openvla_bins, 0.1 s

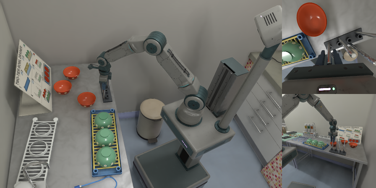R -238 -52 1550, -11 68 73, 6 -73 69, 27. Base. Camera 2047, 11 -68 -72

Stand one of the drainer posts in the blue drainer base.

128 128 128 128 128 128 0 128 128 128
